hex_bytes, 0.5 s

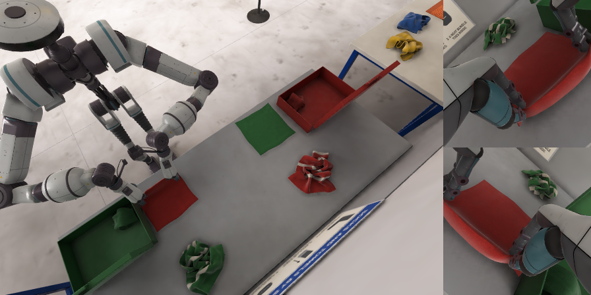R -504 1101 242, -5 100 5, 75 7 -66, 0, tips 21 44 154, 30 64 155, 6 66 155. L -347 1100 358, -1 100 6, -39 -6 92, 0, tips 22 -43 154, 31 -63 155, 6 -61 153. Base. Camera 1988, -6 90 42, 100 7 0

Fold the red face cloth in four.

7F083B7AA82C80181DFFF8008008008017F77F48008008007F07C47B47F37F67FAFFF800800800800800800800800800800800800
